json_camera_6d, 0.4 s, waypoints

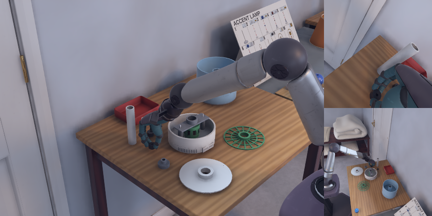R -34 116 1419, 2 87 50, -79 -29 54, 16, tips 14 31 124, 23 61 125, 6 63 125, -10 43 56, -22 42 51. Base. Camera 867, -2 -86 -52
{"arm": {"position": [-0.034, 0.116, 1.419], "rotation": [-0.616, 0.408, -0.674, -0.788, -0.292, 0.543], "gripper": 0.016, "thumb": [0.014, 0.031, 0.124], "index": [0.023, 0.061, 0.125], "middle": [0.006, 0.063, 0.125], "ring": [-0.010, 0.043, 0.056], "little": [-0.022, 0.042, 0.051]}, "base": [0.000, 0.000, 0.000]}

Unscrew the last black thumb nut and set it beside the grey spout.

{"arm": {"position": [-0.036, 0.130, 1.427], "rotation": [-0.719, 0.370, -0.588, -0.695, -0.359, 0.623], "gripper": 0.001, "thumb": [0.016, 0.045, 0.120], "index": [0.022, 0.055, 0.123], "middle": [0.006, 0.055, 0.122], "ring": [-0.010, 0.042, 0.056], "little": [-0.022, 0.042, 0.051]}, "base": [0.000, 0.001, 0.000]}
